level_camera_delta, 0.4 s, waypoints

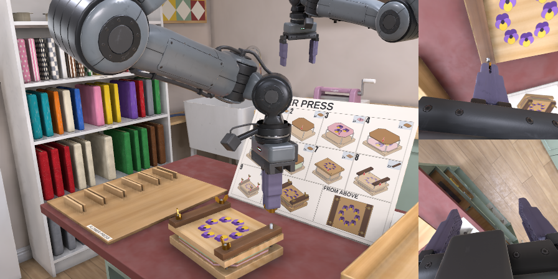R 291 87 1292, -1 99 16, 97 -3 24, 94. L 108 310 680, -1 100 0, -24 0 97, 2. Base. Camera 1286, -1 26 97, 100 4 0

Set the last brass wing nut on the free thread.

L500508500500500500499 B500500500
